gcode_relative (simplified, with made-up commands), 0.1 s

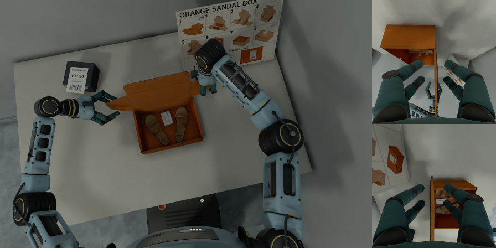R 594 -150 219, 0 0 -100, -99 -11 0, 36, tips 19 -26 131, 19 26 132, -19 27 131, -19 -27 131. L 555 198 183, 8 -76 -64, 99 11 0, 39, tips 19 27 131, 19 -28 131, -19 -27 131, -19 28 131. Base. Camera 251 -38 1118, 22 -3 -98, -13 -99 0

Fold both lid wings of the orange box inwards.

T1 G91 G1 X0.6 Y0.2 Z-1.1 A0.0 B0.0 C0.0 S25.9
T1 M100 (thumb) 0.0 1.4 0.0
T1 M100 (index) 0.0 -1.6 0.0
T1 M100 (middle) 0.0 -1.4 0.0
T1 M100 (ring) 0.0 1.4 0.0
T2 G91 G1 X0.0 Y0.0 Z0.0 A0.0 B0.0 C0.0 S31.5
T2 M100 (middle) 0.0 1.3 0.0
T2 M100 (ring) 0.0 -2.2 0.0
